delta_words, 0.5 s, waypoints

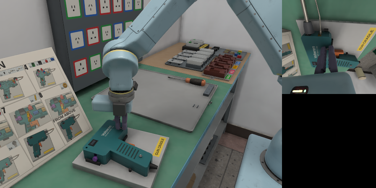R -48 349 475, 0 100 0, 100 0 -8, 7. Base. Camera 414, 1 46 89, 100 -1 0

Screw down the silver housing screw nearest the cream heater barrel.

R left 3 down 1 near 4 cw 66 close 7 B500500500
